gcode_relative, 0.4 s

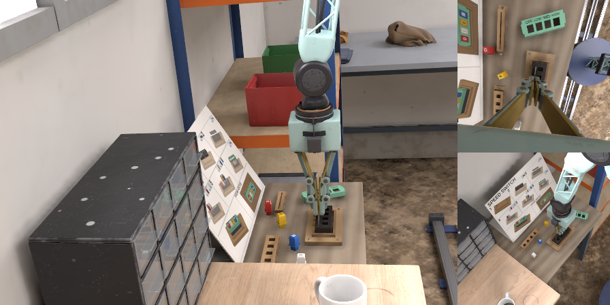R 592 90 67, 0 0 -100, -100 0 0, 1. Camera 501 1430 804, 20 -90 -39, -98 -18 -10

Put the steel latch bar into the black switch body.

G91 G1 X0.1 Y0.0 Z-4.5 A0.0 B0.0 C0.0 S0.0
